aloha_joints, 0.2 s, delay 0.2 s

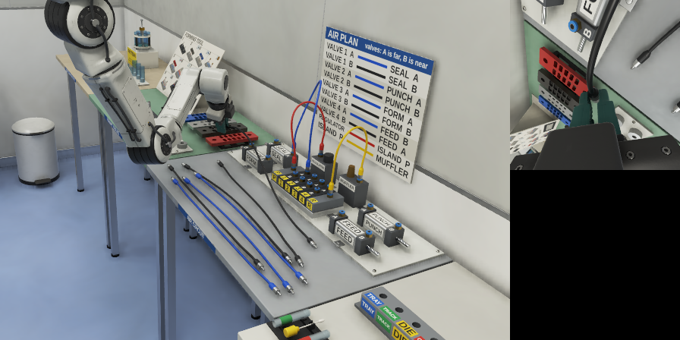R joints 11 22 -32 94 14 -79 99, 930 108 979, 49 25 -84, -82 -20 -54, 12. Torso joints 606. Base. Camera -377 -982 1615, 73 53 -42, 61 -79 5
[0.185, 0.388, -0.557, 1.641, 0.242, -1.386, 1.721, 0.13, 0.606, 0.000, 0.000, 0.000]

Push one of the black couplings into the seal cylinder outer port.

[0.190, 0.375, -0.664, 1.644, -0.021, -1.375, 1.504, 0.00, 0.606, 0.000, 0.000, 0.000]
